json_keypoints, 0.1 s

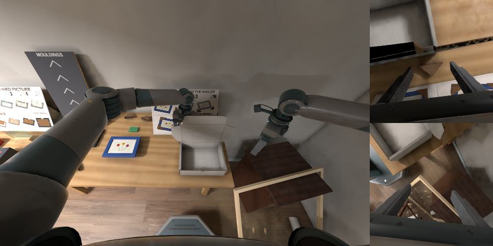R 470 -356 181, 0 0 -100, 77 -64 0, 101. L 598 0 77, -19 1 -98, 6 100 0, 93. Base. Head 0 48. Camera 135 -2 712, 67 0 -75, 0 -100 0
{"right": {"points": [469.8, -356.2, 300.7, 423.8, -316.8, 180.7, 516.6, -394.5, 180.7]}, "left": {"points": [621.1, -1.4, 194.5, 601.7, 56.5, 76.8, 594.6, -56.3, 76.7]}, "base": [0.0, 0.0, 0.000], "head": [0.001, 0.839]}

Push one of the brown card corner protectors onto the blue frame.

{"right": {"points": [469.9, -356.0, 300.7, 423.9, -316.7, 180.7, 516.6, -394.4, 180.7]}, "left": {"points": [621.5, -2.5, 188.5, 601.9, 55.5, 70.8, 594.9, -57.3, 70.6]}, "base": [0.0, -0.1, 0.000]}
